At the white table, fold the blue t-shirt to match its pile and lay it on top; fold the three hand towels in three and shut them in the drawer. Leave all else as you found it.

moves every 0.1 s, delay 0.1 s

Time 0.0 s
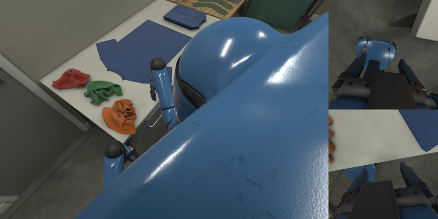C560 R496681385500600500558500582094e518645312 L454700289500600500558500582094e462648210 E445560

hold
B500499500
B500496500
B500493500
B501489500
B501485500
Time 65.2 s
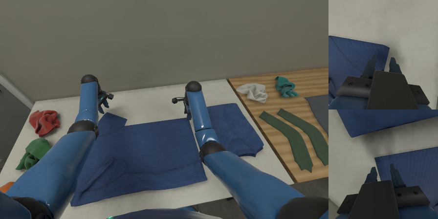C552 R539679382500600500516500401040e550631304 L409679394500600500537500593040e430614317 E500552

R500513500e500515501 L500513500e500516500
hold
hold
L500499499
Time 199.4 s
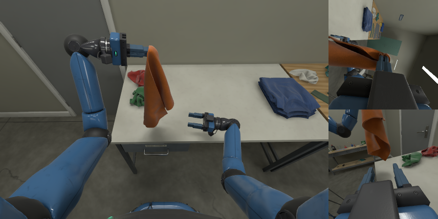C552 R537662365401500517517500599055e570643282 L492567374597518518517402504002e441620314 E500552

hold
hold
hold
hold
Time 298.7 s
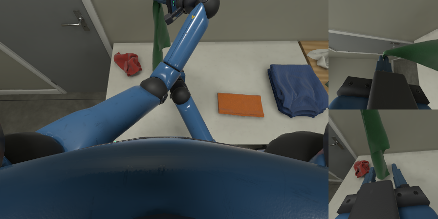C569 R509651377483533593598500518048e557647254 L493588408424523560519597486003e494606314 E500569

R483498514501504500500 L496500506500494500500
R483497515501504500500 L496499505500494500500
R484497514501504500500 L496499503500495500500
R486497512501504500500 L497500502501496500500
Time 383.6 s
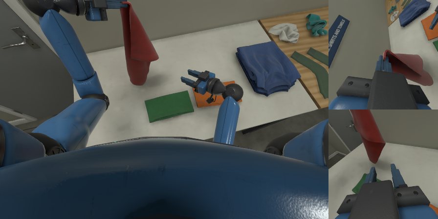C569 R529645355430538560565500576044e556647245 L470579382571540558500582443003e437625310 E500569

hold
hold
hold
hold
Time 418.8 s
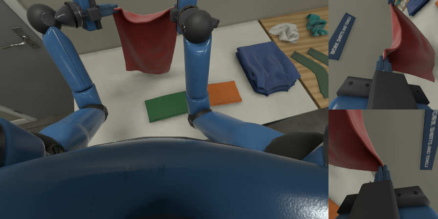C569 R516587389486540591501408540003e540633298 L459587388567531568500591459003e435631301 E500569

hold
hold
hold
hold
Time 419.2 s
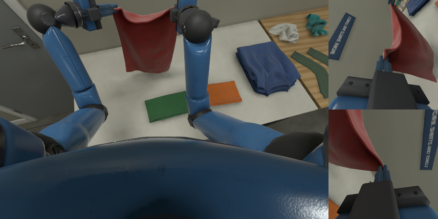C569 R516587389486540591501408540003e540633298 L459587388567531568500591459003e435631301 E500569

hold
hold
hold
hold
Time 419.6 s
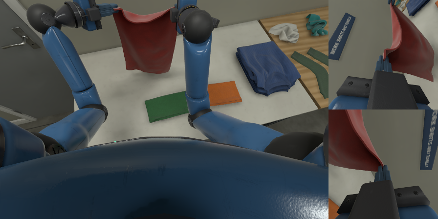C569 R516587389486540591501408540003e540633298 L459587388567531568500591459003e435631301 E500569

hold
hold
hold
hold
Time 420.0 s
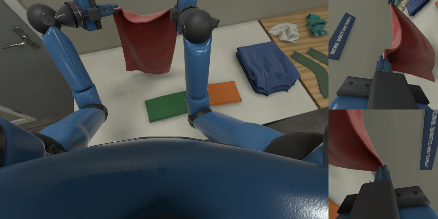C569 R516587389486540591501408540003e540633298 L459587388567531568500591459003e435631301 E500569

hold
hold
hold
hold
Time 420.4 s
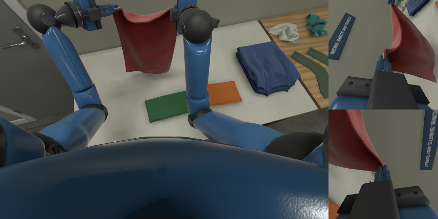C569 R516587389486540591501408540003e540633298 L459587388567531568500591459003e435631301 E500569

hold
hold
hold
hold
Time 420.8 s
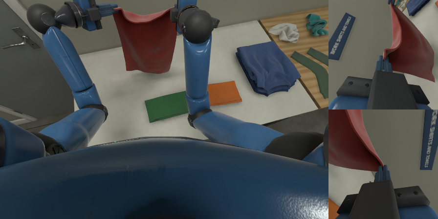C569 R516587389486540591501408540003e540633298 L459587388567531568500591459003e435631301 E500569

hold
hold
hold
hold
B499502508
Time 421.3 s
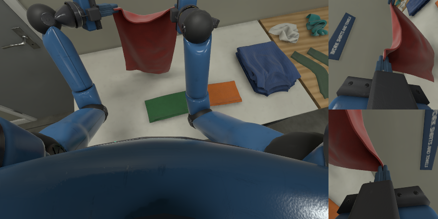C569 R516587389486540591501408540003e540633298 L459587388567531568500591459003e435631301 E500569

B496506522
B492511538
B489515552
R494498496500500499500 B487517562
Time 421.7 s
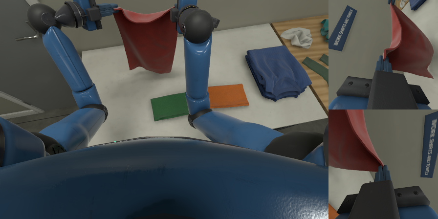C569 R516588388485540591501408540003e538633297 L459587388567531568499591459003e434631300 E500569

B486517566
B486517566
B488516560
B490513551
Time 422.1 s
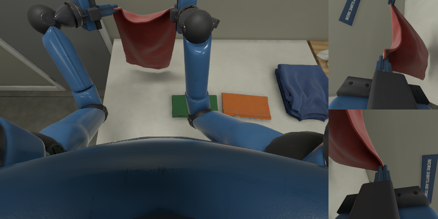C569 R516587389486540591500409540003e541633298 L460587388567531568500591459003e436631301 E500569

B492510538
R502500501500499500500 B496506522
hold
hold
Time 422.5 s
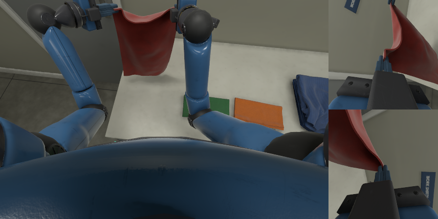C569 R516587389485540591500408540003e541633299 L460587388567531568500591459003e436631301 E500569

hold
R502500500
hold
hold
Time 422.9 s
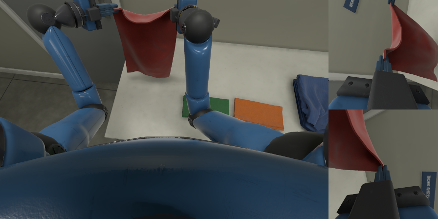C569 R516587388485540590500409540003e539633298 L459587388567531568499591459003e434631300 E500569

hold
hold
hold
hold
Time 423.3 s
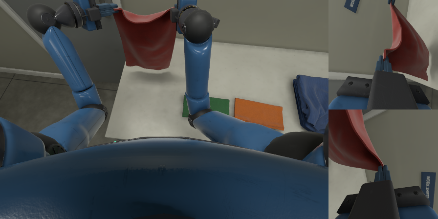C569 R516587388485540590500409540003e540633298 L459587388567531568499591459003e435631301 E500569

hold
hold
hold
hold
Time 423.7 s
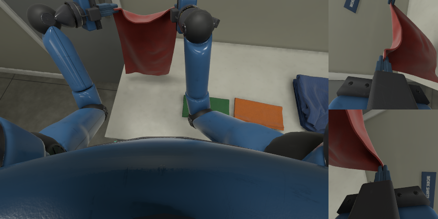C569 R516587389485540590500408540003e540633298 L459587388567531568499591459003e435631301 E500569

hold
hold
hold
hold
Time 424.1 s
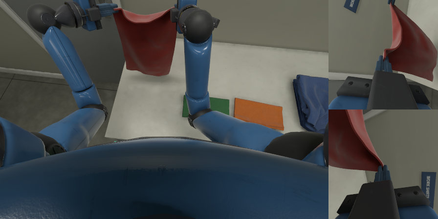C569 R516587388485540590500409540003e540633298 L459587388567531568499591459003e435631301 E500569

hold
hold
hold
hold
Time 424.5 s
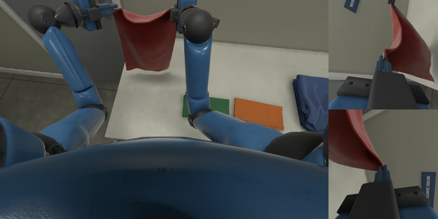C569 R516587389485540590500409540003e540633298 L459587388567531568499591459003e435631301 E500569

hold
hold
hold
hold
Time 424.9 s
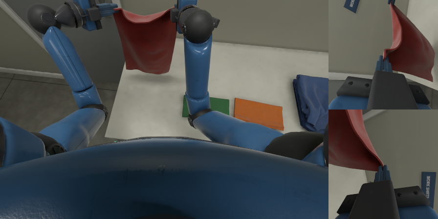C569 R516587388485540590500409540003e540633298 L459587388567531568499591459003e435631301 E500569

hold
hold
hold
hold
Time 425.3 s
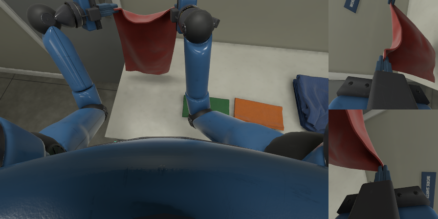C569 R516587388485540590500409540003e540633298 L459587388567531568499591459003e435631301 E500569

hold
hold
hold
hold
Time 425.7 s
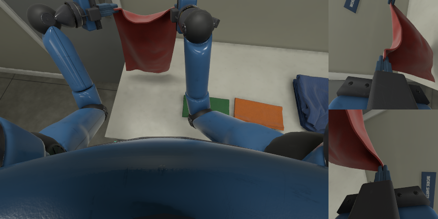C569 R516587388485540590500409540003e540633298 L459587388567531568499591459003e435631301 E500569

hold
hold
hold
hold
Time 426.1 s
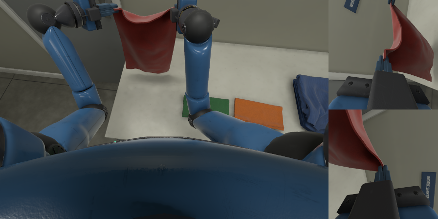C569 R516587388485540590500409540003e540633298 L459587388567531568499591459003e435631301 E500569

hold
hold
hold
hold
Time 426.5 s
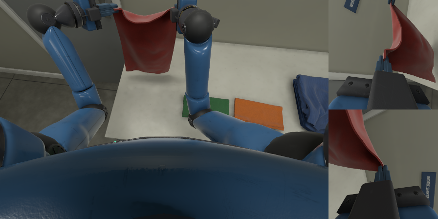C569 R516587388485540590500409540003e540633298 L459587388567531568499591459003e435631301 E500569

hold
hold
hold
hold
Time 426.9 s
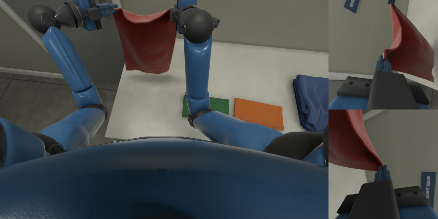C569 R516587388485540590500409540003e540633298 L459587388567531568499591459003e435631301 E500569

R502500511 L500499511501501499500
R504500522 L500499524501502499500
R506501531499500500500 L500501533500504498500
R507501534498500500500 L499502536499504497500
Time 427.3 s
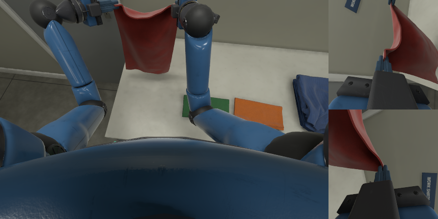C569 R518587397485540590500409541003e541630303 L459587397570529565500591459003e434628306 E500569

R506501526498500500500 L498503528498504497500
R505503514497500499500 L498505516496504498500
R504513500495500499500 L497515503494503498500
R503524491492500500500 L497525493493503498500
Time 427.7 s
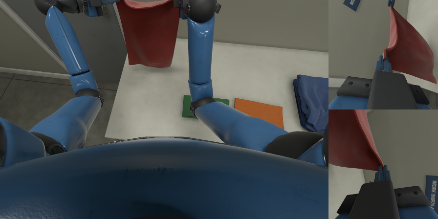C569 R520591404485546588499411546003e542628306 L459591405575531559500589454003e432623310 E500569

R502527485492500500500 L497529487492502499500
R502525481493500500500 L498527484492501499500
R501523476493500500500 L499523479494501500500
R500520473494500500500 L500521473494500500500
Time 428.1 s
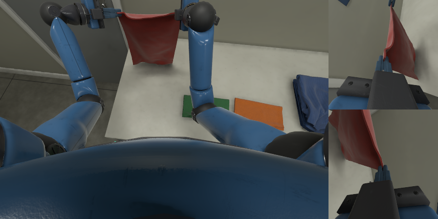C569 R521602396485555582500417555003e544632300 L458603399576535554500583445003e433628305 E500569

R500518470494500500500 L500519469494500500500
R500518469494500500500 L500519468495500500500
R500519471494500500500 L500519470494500500500
R500520473494500500500 L500521473494501500500
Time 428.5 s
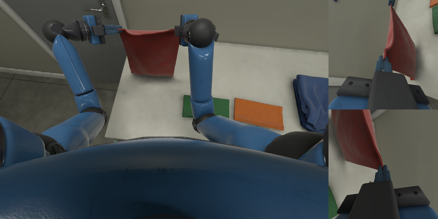C569 R521610383485562577500422562003e545637292 L458612385576540551501578438003e435635294 E500569

R501521474494500499500 L500521474494501500500
R501521475494500499500 L501521474494500500500
R500521474493500500500 L501521474494500501500
R500521474493500500500 L500522473493500500500
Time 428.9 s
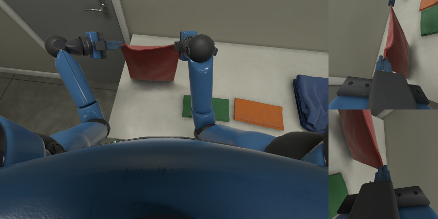C569 R521620372486569571499428569003e547641282 L458622374576545547500572431003e437640284 E500569

R500521474493500500500 L500521473493500500500
R500521475493500500500 L500522474493501500500
R500522476493500500500 L500523475493501500500
R500523476493500500500 L500523476493500500500
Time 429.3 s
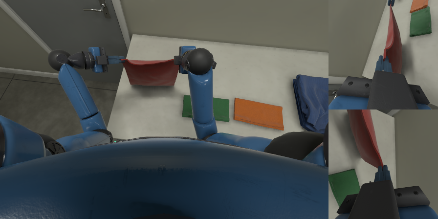C569 R521629361486575564500435576003e549644274 L458632362576549542501565424003e440644275 E500569

R500523475493500500500 L500523476493500500500
R500523475493500500500 L500523475493500500500
R500523476492500500500 L500524475493500500500
R500524477492500500500 L500524476492500500500
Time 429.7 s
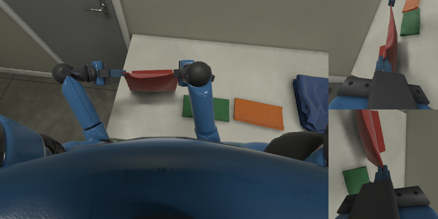C569 R521640350486582556500444583003e553646264 L458642351576553537501557418003e444646265 E500569

R500524477492500500500 L500524477492501500500
R500525477492500500500 L501525477492501501500
R500525478492500500500 L500526477492500501500
R500525478492500500500 L500525477492500500500
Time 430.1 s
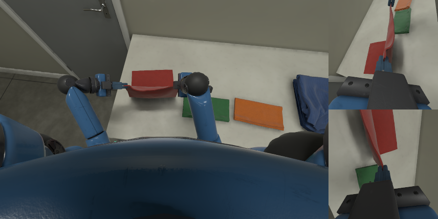C569 R521651340486588546500454589003e556647255 L458653341576557530500546411003e448647257 E500569

R500525478491500500500 L500525477491500500500
R500525479491500500500 L500526479491500500500
R500523482492500500500 L500524481492500500500
R500520485493500500500 L500520484493500501500
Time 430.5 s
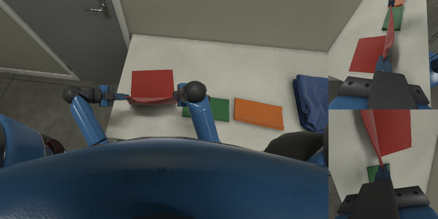C569 R521662331486593534500465594003e560647249 L458664332577560523501535406003e451647250 E500569

R500515489495500500500 L500516488494500501500
R501511492496500500500 L500511492496500500500
R500505496 L500505496
R500501499
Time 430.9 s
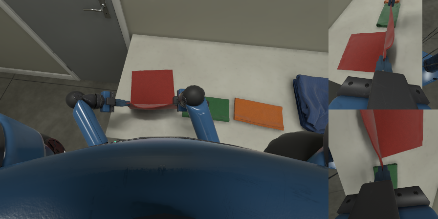C569 R521667327486595529500471596003e561647246 L458669328576562519501529404003e452647248 E500569

hold
hold
hold
hold
R499502503498499500500 L499503501499500500500
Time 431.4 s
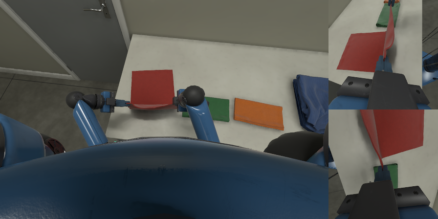C569 R521667327486595529500471596003e561647246 L458669328576562519501529404003e452647248 E500569

R497506507497499500500 L498506503497499500500
R496509512496498500500 L497509505495498500500
R495512515494497500500 L497511508494498500500
R495513517493498500500 L497512509494498500500
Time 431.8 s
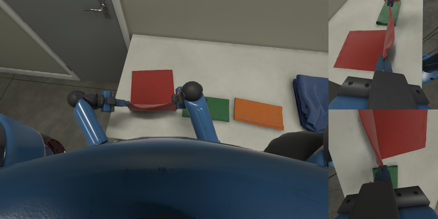C569 R519671332485596522497477597003e558647253 L457673330576563517503523403003e451647251 E500569

R496512517493499500500 L497512509493498500500
R497512516493499500500 L497512510493498500500
R498512516493499499500 L498512511493499500500
R499511516493499499500 L499511512492500500500
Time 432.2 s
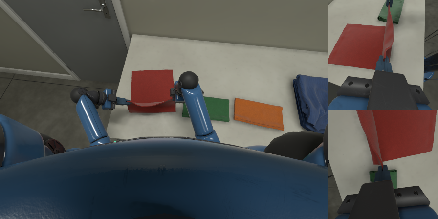C569 R518676340485598511495488599003e554646263 L456679335576564512505513401003e448647257 E500569

R499511517492500500500 L499511514491500500500
R499512517491501500500 L499511515492500500500
R499512517491500500500 L500511515492500499500
R500512516492500499500 L500511515491500499500
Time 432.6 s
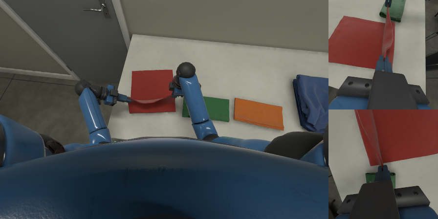C569 R517682347486599498495501600003e550644275 L456684341577564503505500400003e444646266 E500569

R500512515492500499500 L499511514491500500500
R499513514492500500500 L499512513492500500500
R500514514492500500500 L499512513492500500500
R500515514493500499500 L499512512492500500500
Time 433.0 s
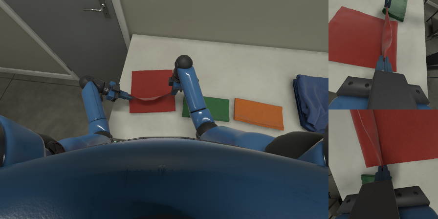C569 R517688354486598486495514599003e548640286 L455689347577563495504487401003e440643277 E500569

R499515514493500499500 L499513512492499500500
R499516513493500500500 L499513512493499500500
R500516512493500500500 L499512511493500500500
R500514510494500500500 L500511509494500501500
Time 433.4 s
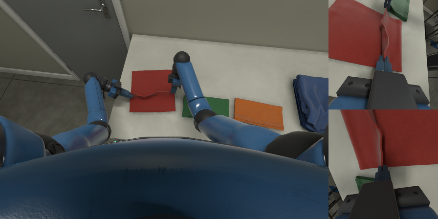C569 R517695359487596474495525597003e546634297 L455695352578562488505475403003e437639287 E500569

R500512509495500500500 L500510508495500501500
R500509507497500500500 L500507505496500500500
R500506504498500500500 L499505503
R500503501 L499502501499500500500
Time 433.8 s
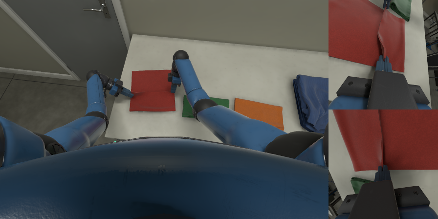C569 R517700362487594469495531595003e544629304 L455699355578561484505469405003e435636293 E500569

hold
hold
hold
R500498503501501499521 L500499503502500500520
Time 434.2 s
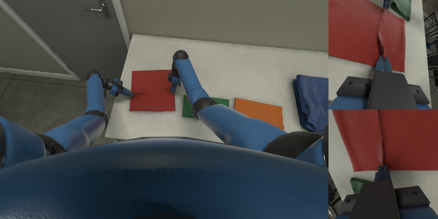C569 R517700362487594469495531595003e544629305 L455699355578561484504469405003e435635294 E500569

R499496508503501499535 L498497507504500500535
R499494514507500500500 L492495510507500501500
R499493518510500500500 L485493512509500503500
R499493516509500499500 L484492512509501506500
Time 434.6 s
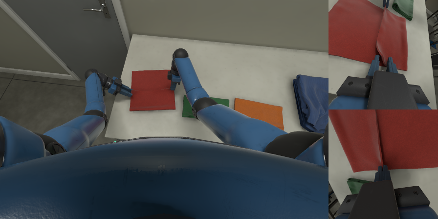C569 R517698368488597478496521598014e544630304 L451697359576564490505479402038e434635294 E500569

R499493513508499498500 L487491511507502510500
R500493512506499497500 L490492511505502512500
R500493511505500497500 L492492512504501512500
R499493512504500498500 L496491513504501511500
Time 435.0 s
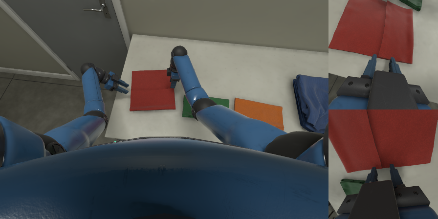C569 R516695374492599488496512599038e543629304 L446693364564576494505488401038e435636293 E500569

R499492512503500498500 L499490513503501511500
R499490512503500498500 L500490513503500510500
R498489512503500498500 L500489513503500510500
R498489513502500498500 L500489514502501510500
